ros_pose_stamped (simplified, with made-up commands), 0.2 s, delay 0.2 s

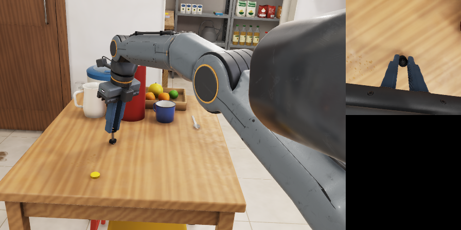R 819 486 810, 16 19 -97, 77 -64 0, 20. Camera -132 313 1250, 93 -2 -38, 0 -100 6
pose: {position: {x: 0.8186, y: 0.4859, z: 0.8099}, orientation: {x: -0.897, y: -0.422, z: -0.115, w: 0.054}}
gripper: {position: 0.0201}

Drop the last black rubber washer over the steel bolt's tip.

pose: {position: {x: 0.8182, y: 0.4857, z: 0.8029}, orientation: {x: -0.897, y: -0.423, z: -0.116, w: 0.054}}
gripper: {position: 0.0143}
